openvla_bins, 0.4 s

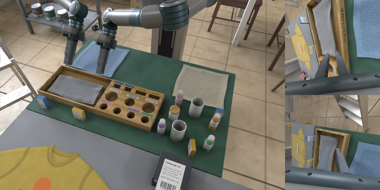R -374 -166 1102, -25 96 14, 24 -8 97, 22. L -205 -115 1061, -25 96 14, 25 -8 97, 22. Camera 1579, 2 -65 -76

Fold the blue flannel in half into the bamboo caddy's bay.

130 120 126 135 131 126 43 130 120 126 136 131 126 45
